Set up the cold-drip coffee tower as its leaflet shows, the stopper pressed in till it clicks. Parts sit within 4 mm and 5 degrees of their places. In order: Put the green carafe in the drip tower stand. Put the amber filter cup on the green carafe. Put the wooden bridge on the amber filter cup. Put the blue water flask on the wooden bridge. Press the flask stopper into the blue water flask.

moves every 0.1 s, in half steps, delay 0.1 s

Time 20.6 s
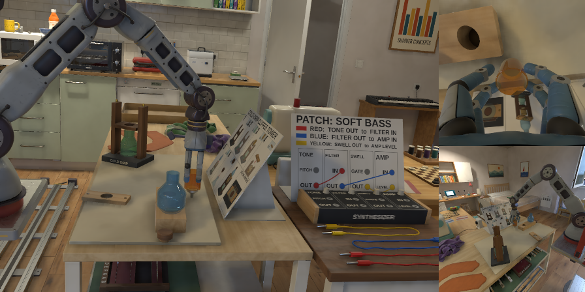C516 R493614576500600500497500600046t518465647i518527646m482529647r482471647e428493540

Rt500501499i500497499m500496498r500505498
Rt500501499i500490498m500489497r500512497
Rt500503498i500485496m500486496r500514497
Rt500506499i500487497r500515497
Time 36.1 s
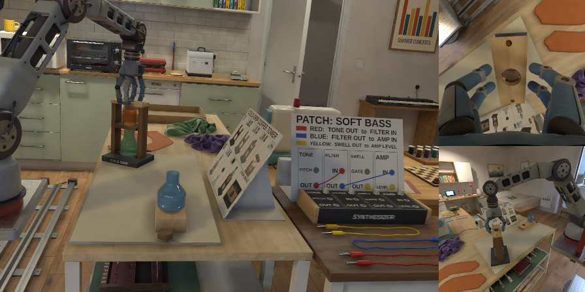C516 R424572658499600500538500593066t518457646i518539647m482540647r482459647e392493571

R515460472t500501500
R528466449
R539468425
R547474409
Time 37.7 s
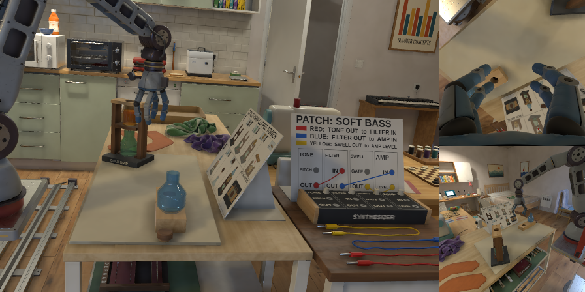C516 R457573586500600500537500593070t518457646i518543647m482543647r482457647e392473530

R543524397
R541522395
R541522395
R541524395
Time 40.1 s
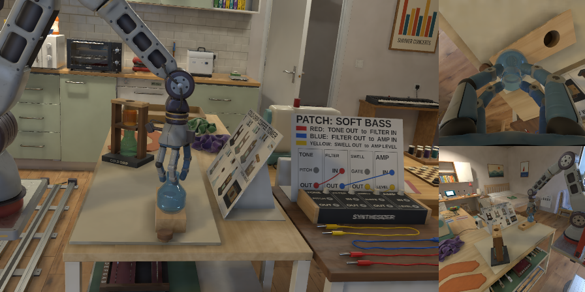C516 R482598526500600500535500594023t518481647i518520647m482520647r482480647e410476514

Rt500504498i500492497m500492497r500508497
Rt500508496i500487494m500487494r500512494
Rt500507497i500491496m500490496r500510496
Ri500492497m500492497
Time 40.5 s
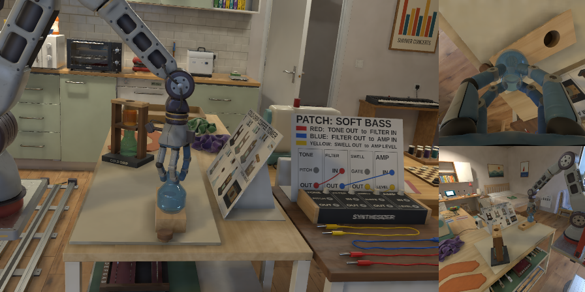C516 R482599526500600500535500594015t519484646i518515645m482515645r482485646e410476514

hold
hold
R500472500
R500448503
R495444513
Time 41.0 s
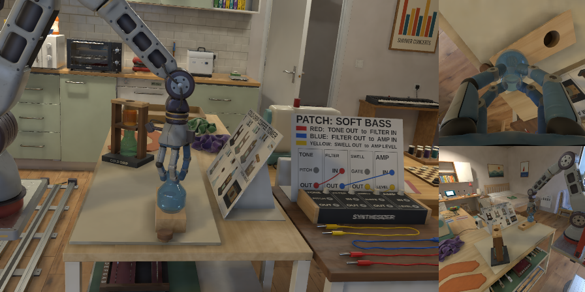C516 R482598526500600500535500594015t519484646i518515645m482515645r482485646e409476514

R489458524
R477460552t500507497i500490496m500490496r500511496
R466456578t500509497i500489496m500488496r500512496
R459454594t500509496i500488495m500488495r500513495
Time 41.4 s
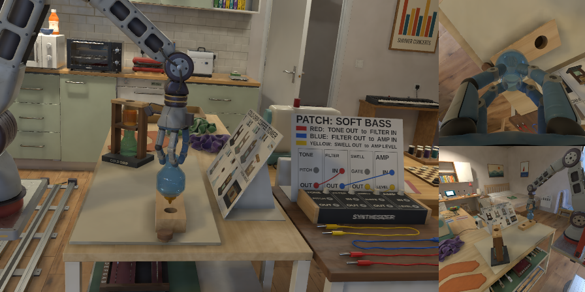C516 R479587532500600500535500594015t519484646i518515645m482515645r482485645e402473514

R457452595i500487495m500487495r500513495
R457450598
R456450596t499507497
R456448596
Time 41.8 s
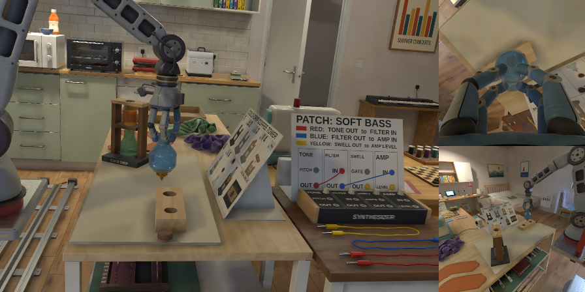C516 R470577552500600500535500594013t519486645i518515645m482515645r482485645e394471518

R456446596
R455446595500500500500
R455444592
R456442591
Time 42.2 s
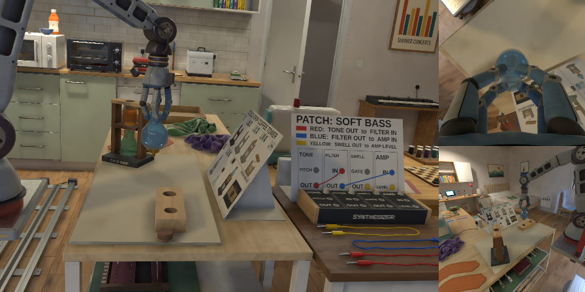C516 R461566572500600500535500594013t519485645i518515645m482515645r482485645e388470521

R456442591
R456440591
R456440591
R456440591
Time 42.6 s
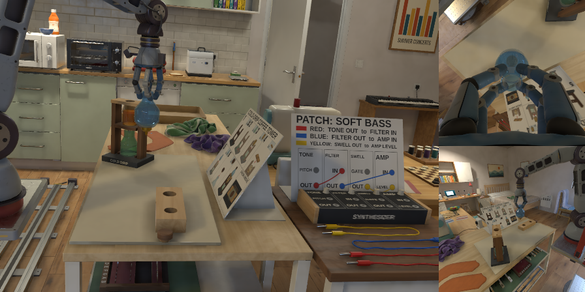C516 R451554591500600499535500594013t519485645i518515645m482515645r482485645e386470526

R455444592
R456448596
R457456601
R459468605
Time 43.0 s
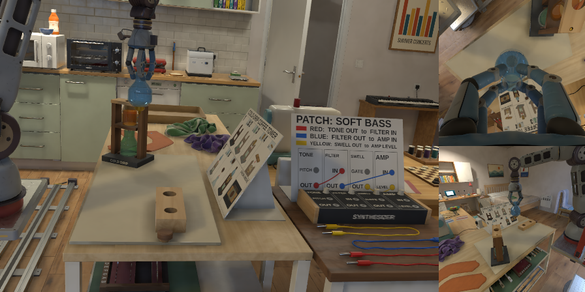C516 R442542610500600500535500594013t519485645i518515645m482515645r482485645e387472534

R460478606
R461488608
R461492611
R463498609
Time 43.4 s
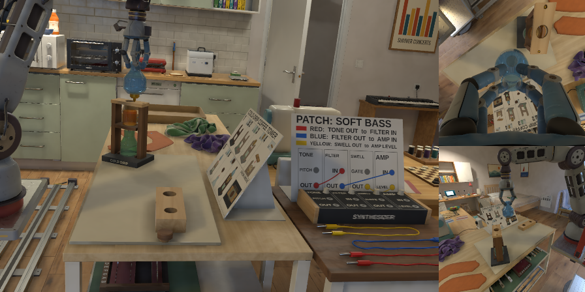C516 R433536632500600500535500594013t519485645i518515645m482515645r482485645e389478549

R466504604
R472508584
R480510563
R489506532
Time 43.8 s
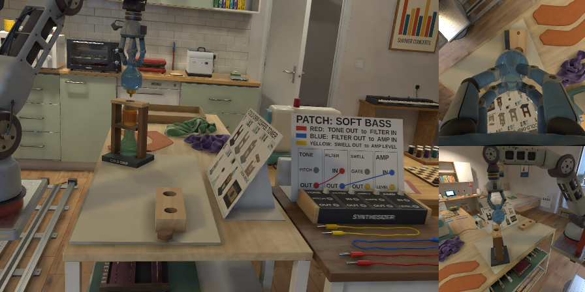C516 R426537651500600499535501594013t519485645i518515645m482515645r482485645e391489567

R497502511
hold
hold
R501514499
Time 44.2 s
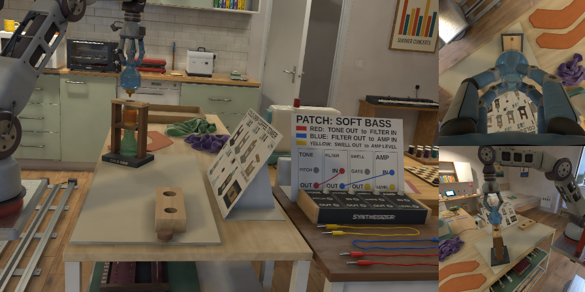C516 R424538657500600500535500594013t519485645i518515645m482515645r482485645e392492571

R501530501501502501500
R500538500
R500538500
R501532499
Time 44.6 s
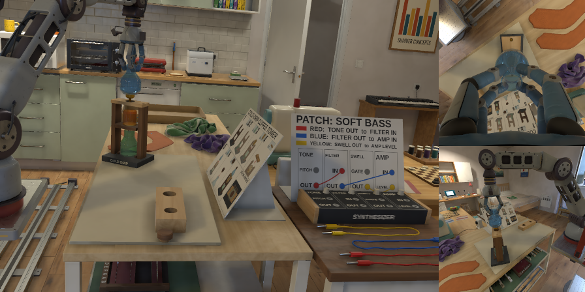C516 R424543658499600500536500593013t519485645i518515645m482515645r482485645e392491570

R501526499
R500514500
R500508500
hold
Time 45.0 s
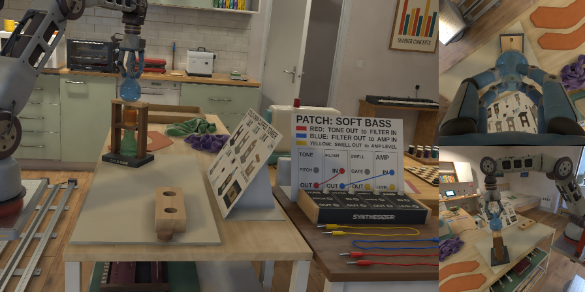C516 R424548657499600500536500593013t519485645i518515645m482515645r482485645e391491569

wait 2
Rt500504499i500494498m500494498r500507498
R500500500t500500501i500499500m500499500r500501500
Rt500499500i500501500m500501500r500499500
R500500500
R500500500t500499499i500501499m500501499r500499499
Ri500501500m500501500r500499500
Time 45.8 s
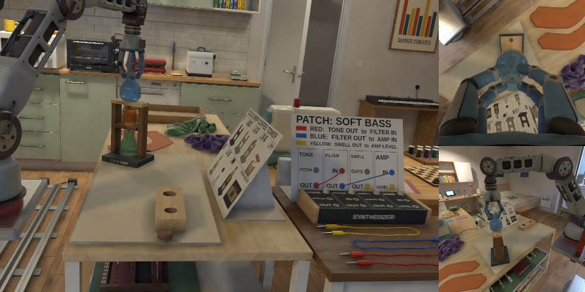C516 R424549658499600500536500593017t519483645i518517645m482517645r482483646e391491569

R500498500t500495500i500505500m500505500r500494500
R500492500t499489501i500511501m500511501r500488501
R500474500t499484501i500515501m500515501r500485501
R503456497t499486501i500514501m500514501r500486501
R517450489500502500500t500488500i500513500m500513500r500488500
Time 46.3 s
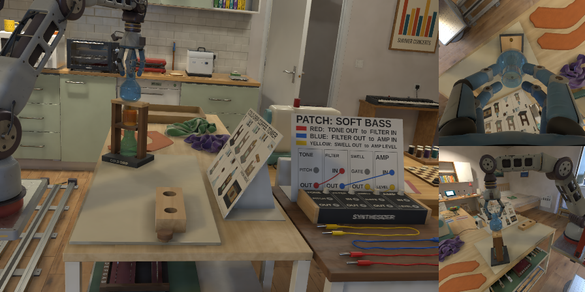C516 R424545657499600501536500593041t518471646i518528646m482528646r482472646e391491569

R535456476500506500500t500489500i500512500m500511500r500489500
R552466453500510500500t500489500i500512500m500512500r500488500
R560476430500512500500i500509500m500509500
R558496410500512500500r500494500
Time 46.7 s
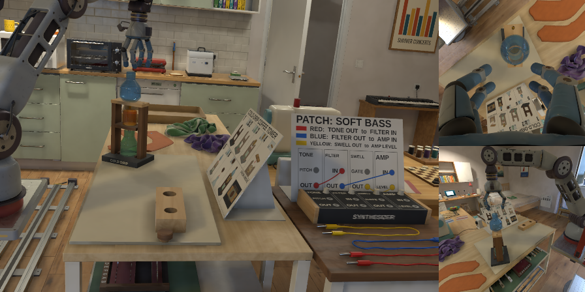C516 R432537650499600501541500591069t518457646i518542646m482542647r482458647e394489567

R548516400499514499500t500498500
R538532398499516499500
R533540401500518500500
R529544399500518500500
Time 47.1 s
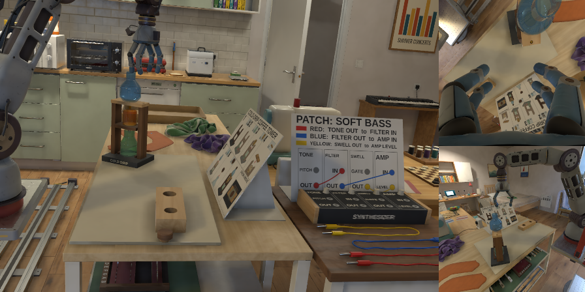C516 R442540633500600501549500587075t518454646i518545646m482545646r482454647e394480551

R527548400497518500500
R526550402497518500500
R524552403500518500500
R523552402500520500500
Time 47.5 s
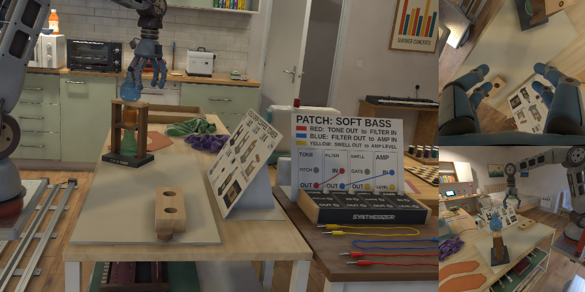C516 R448551609499600501561500579075t518454646i518545646m482545646r482454647e391474538

R524554403499520499500
R524554403499520499500
R524552403499522499500
R526554405499522501500
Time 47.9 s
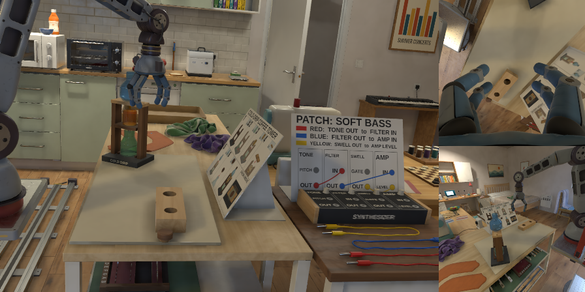C516 R453563589500600501572500569075t518454646i518545646m482545646r482454647e389471528

R526554405500520500500
R526556405499520499500
R526554405499522499500
R527556406497522500500
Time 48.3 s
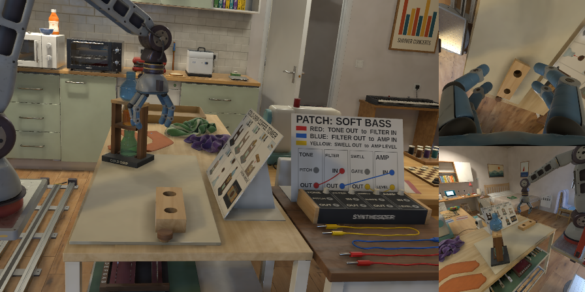C516 R459574569500600501582500557075t518454646i518545646m482545646r482454647e389470522

R526554405499520499500
R527556406499520499500
R527556406500520500500
R528558405499518501500
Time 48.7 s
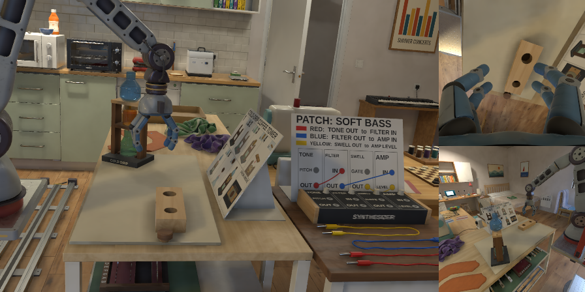C516 R465586549500600501590500544075t518454646i518545646m482545646r482454647e392471518

R528556405499518499500
R530556406499518499500
R530556409499518499500
R530558409497516500500
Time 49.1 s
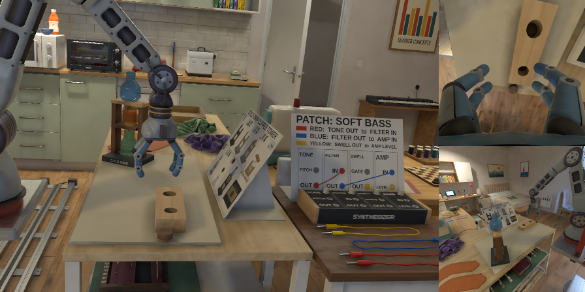C516 R471598529500600501595500532075t518454646i518545646m482545646r482454647e401473514

R530558409499516499500
R531560410499514499500
R529560415499512499500
R526556431499510499500
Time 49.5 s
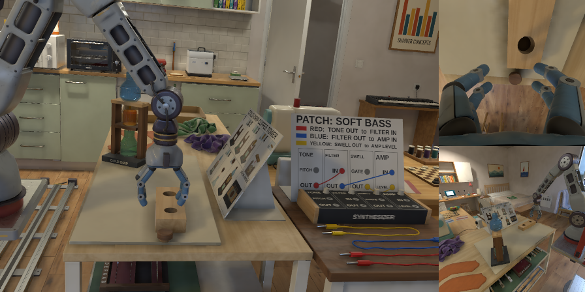C516 R478611510500600501598500521075t518454646i518545646m482545646r482454647e413477509

R517546451500508500500
R509528475
hold
hold
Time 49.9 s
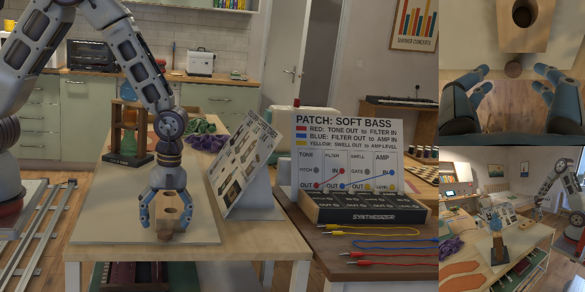C516 R481619501500600501599500517075t518454646i518545646m482545646r482454647e422483504

hold
R501516501t500504500i500496500m500496500r500503500
R504530502t500507500i500493500m500493500r500507500
R504538502t500510500i500489500m500490500r500510500
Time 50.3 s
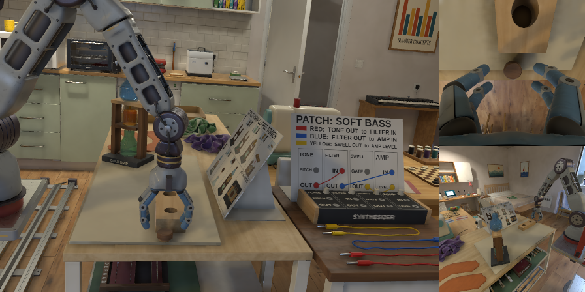C516 R481621501500600501599500517072t518456646i518544646m482544646r482455647e423483504

R503532500499502499500t500511500i500488500m500488500r500512500
R500526500t500512500i500488500m500488500r500512500
R500516500t500512500i500488500m500488500r500512500
Rt500511500i500488500m500488500r500512500
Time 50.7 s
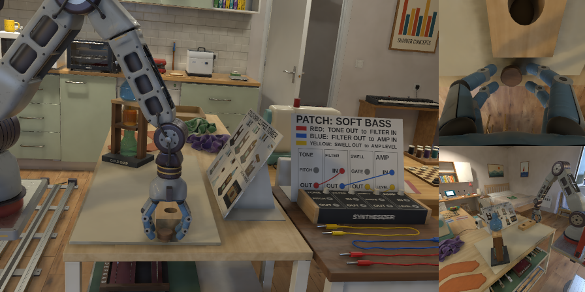C516 R482627501500600500599500516046t518469646i518531646m482531647r482468647e428486504

R500502500t500511500i500488500m500488500r500512500
Rt500511500i500488500m500488500r500512500
Rt500506500i500495500m500495500r500506500
Rt500505498i500492497m500491497r500509497
